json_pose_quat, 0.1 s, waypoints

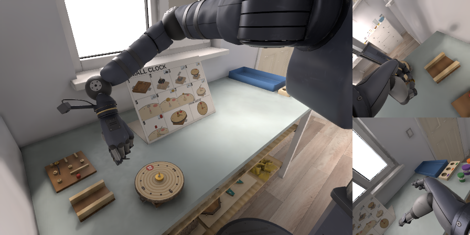R 435 -223 261, 36 88 -30, 92 -39 -3, 96, tips 15 -12 123, 21 106 124, 4 106 125, -13 107 122, -28 104 102. L 171 558 86, -1 1 -100, 89 46 0, 2, tips 18 -33 107, 19 -56 109, 6 -44 65, -10 -42 58, -22 -41 52. Base. Camera -274 444 497, 84 -13 -52, -15 -99 0
{"right": {"position": [0.435, -0.223, 0.261], "rotation": [0.337, -0.677, -0.438, -0.486], "gripper": 0.096, "thumb": [0.015, -0.012, 0.123], "index": [0.021, 0.106, 0.124], "middle": [0.004, 0.106, 0.125], "ring": [-0.013, 0.107, 0.122], "little": [-0.028, 0.104, 0.102]}, "left": {"position": [0.171, 0.558, 0.086], "rotation": [0.005, -0.521, -0.853, 0.000], "gripper": 0.002, "thumb": [0.018, -0.033, 0.107], "index": [0.019, -0.056, 0.109], "middle": [0.006, -0.044, 0.065], "ring": [-0.010, -0.042, 0.058], "little": [-0.022, -0.041, 0.052]}, "base": [0.000, 0.000, 0.000]}

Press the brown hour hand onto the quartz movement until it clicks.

{"left": {"position": [0.144, 0.484, 0.084], "rotation": [0.003, -0.355, -0.935, 0.001], "gripper": 0.000, "thumb": [0.018, -0.038, 0.105], "index": [0.020, -0.052, 0.106], "ring": [-0.011, -0.042, 0.058], "little": [-0.021, -0.040, 0.053]}}
